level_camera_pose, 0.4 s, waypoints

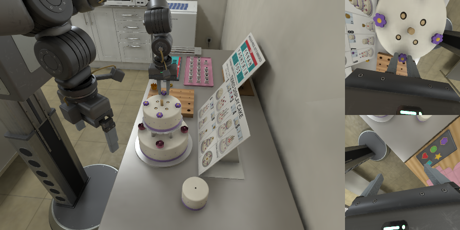R -183 365 341, 0 100 0, 82 0 -57, 110. L -37 512 732, 0 100 0, -100 0 5, 23. Base. Camera 1579, 0 66 75, 100 0 0
R454591335500600500582500443110 L491628433500600500400500505023 B500500500

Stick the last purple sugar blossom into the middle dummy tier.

L491630433500600499400500506021
